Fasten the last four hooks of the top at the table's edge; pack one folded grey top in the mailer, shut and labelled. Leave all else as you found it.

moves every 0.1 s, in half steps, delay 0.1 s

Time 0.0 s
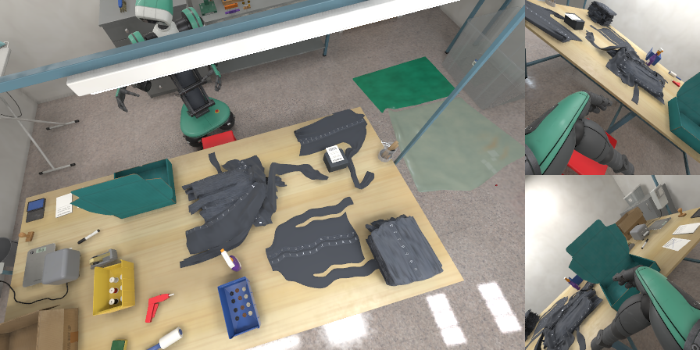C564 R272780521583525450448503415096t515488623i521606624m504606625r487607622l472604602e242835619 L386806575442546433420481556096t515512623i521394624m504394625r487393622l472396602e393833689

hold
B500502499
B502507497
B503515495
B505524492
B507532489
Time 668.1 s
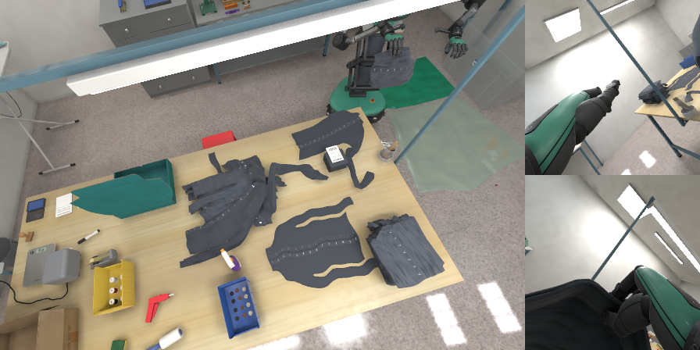C564 R676758556511562423509422438007t515526624i521548625m504548623r488547622l473549609e618800652 L759776563484571431517571569000t564405579i523420605m505416611r487421606l468432591e828760676

B492462521
B493466520
B493469517
B494473515
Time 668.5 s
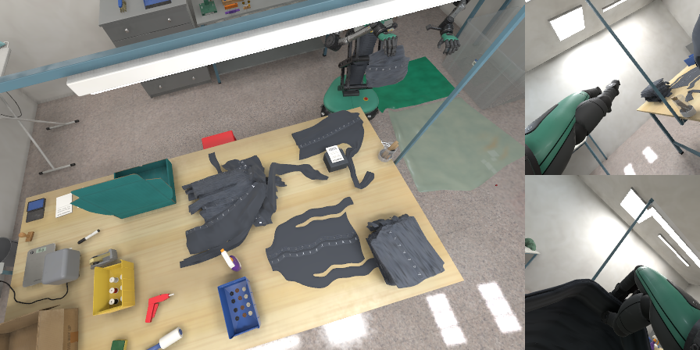C564 R669758559516562423513422439007t515526624i521548625m504548623r488547622l473549609e606800652 L752776571488571430513571570000t564405579i523420605m505416611r487421606l468432591e814760688

B495477513
B496481511
B497485508
B497490506
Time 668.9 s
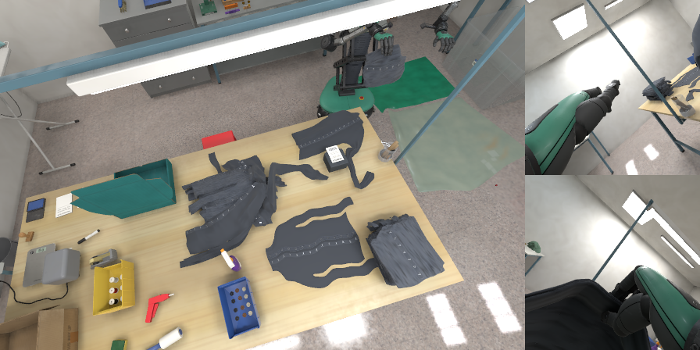C564 R665758560519562424515422440007t515526624i521548625m504548623r488547622l473549609e598800650 L748776575491571430510571570000t564405579i523420605m505416611r487421606l468432591e805760695

B498494503
hold
B500497500
Rt501537485i497474485r501494497 B499495501
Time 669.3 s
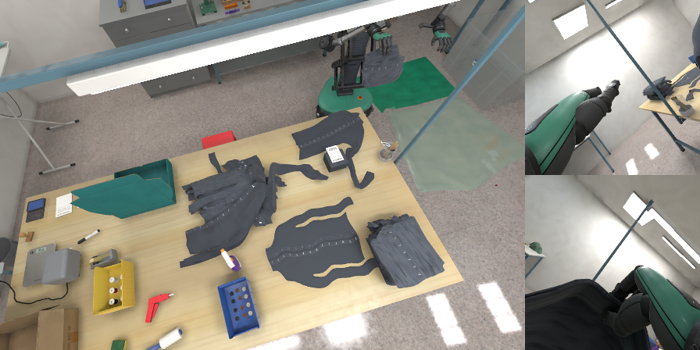C564 R664758561520562424516422440007t515526624i521548625m504548623r488547622l473549609e596800650 L746776577491571430509571570000t564405579i523420605m505416611r487421606l468432591e802760697

B498490502
B498487502
B497483502
B496479502
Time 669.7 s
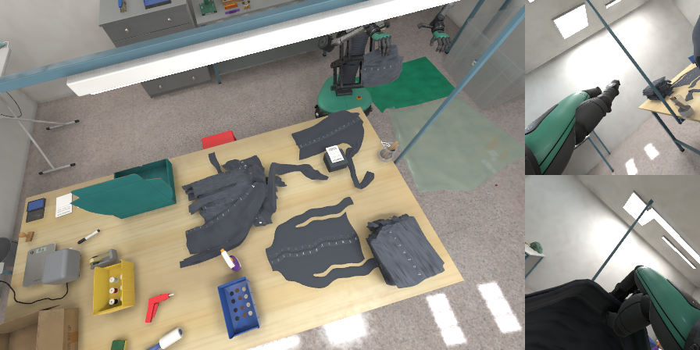C564 R662758561520562424516422440007t515526624i521548625m504548623r488547622l473549609e593800650 L745777577491571430509571570000t564405579i523420605m505416611r487421606l468432591e799760698

B495475503
B495472504
B494470504
B493466504
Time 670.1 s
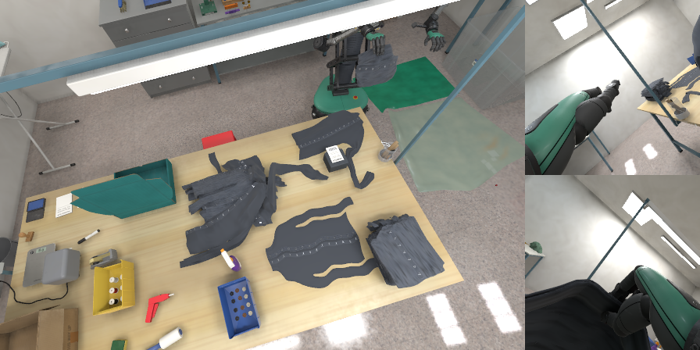C564 R653758562521562425517422440007t515526624i521548625m504548623r488547622l473549609e584800651 L735777579492571430508571570000t564405579i523420605m505416611r487421606l468432591e790760700

B493463505
B492459505
B492457506
B491454506
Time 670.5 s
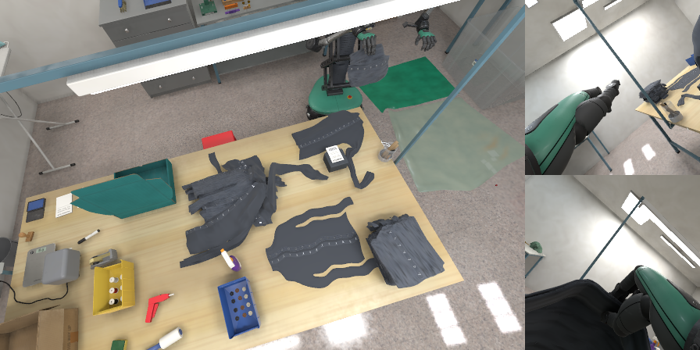C564 R641758564522562425518422440007t515526624i521548625m504548623r488547622l473549609e570800652 L723777582493571430507571570000t564405579i523420605m505416611r487421606l468432591e775760704

B491451507
B490448506
B490446507
B489444507
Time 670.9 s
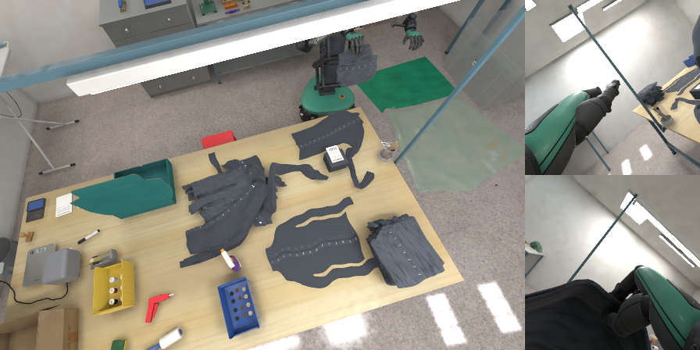C564 R624758566523562425519422440007t515526624i521548625m504548623r488547622l473549609e552800653 L705777586494571430506571570000t564405579i523420605m505416611r487421606l468432591e756760709

B489442507
B488440507
B489439508
B488437508
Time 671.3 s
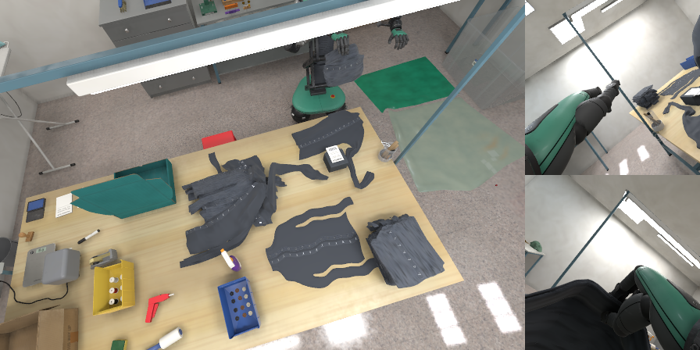C564 R606758568524562426520422441007t515526624i521548625m504548623r488547622l473549609e530800654 L687777589495571429505571571000t564405579i523420605m505416611r487421606l468432591e733760713

B488436508
B487435508
B488434509
B488434509
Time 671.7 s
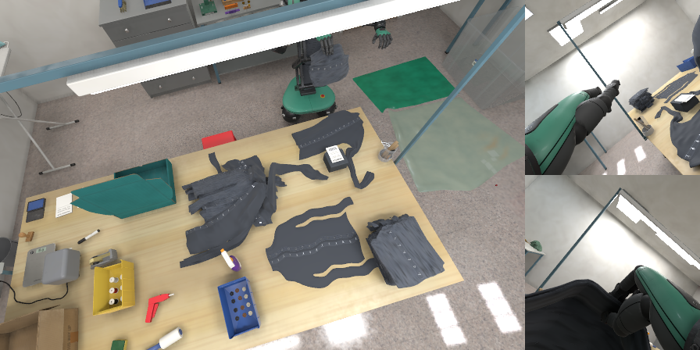C564 R580758570526562426521422441007t515526624i521548625m504548623r488547622l473549609e505800654 L661777593497571429503571571000t564405579i523420605m505416611r487421606l468432591e707760718

B488433509
B487433508
B487433508
B487433509
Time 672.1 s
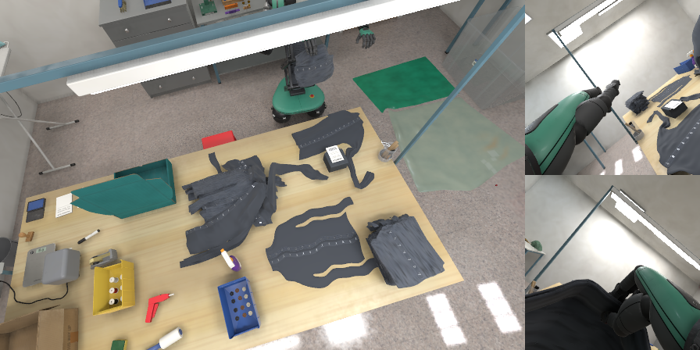C564 R560758572528562427522422442007t515526624i521548625m504548623r488547622l473549609e480800654 L640777596499571429502571571000t564405579i523420605m505416611r487421606l468432591e680760723

B487433509
B487434509
B488435508
B488436508
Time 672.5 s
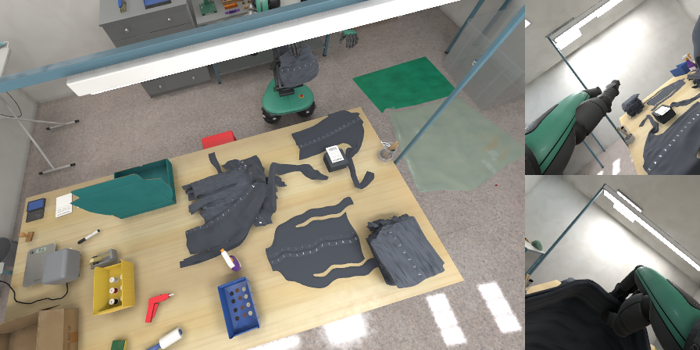C564 R533758573530562428524422442007t515526624i521548625m504548623r488547622l473549609e454800653 L613776600501571429500571571000t564405579i523420605m505416611r487421606l468432591e653760727

B488437508
B488439508
B489441507
B489443507
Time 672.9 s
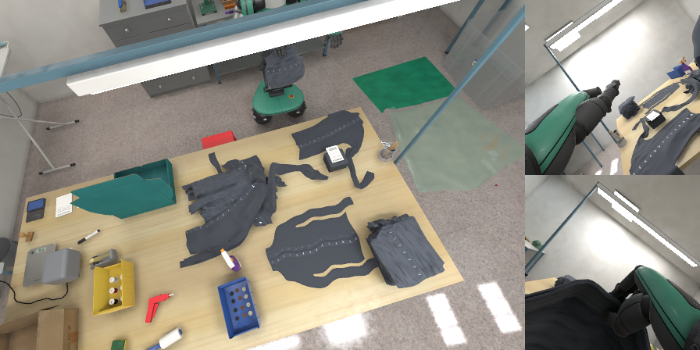C564 R514758573531562428525422443007t515526624i521548625m504548623r488547622l473549609e430800651 L593777602502571429498571571000t564405579i523420605m505416611r487421606l468432591e627760730

B490445507
B490447507
B490449507
B490451506
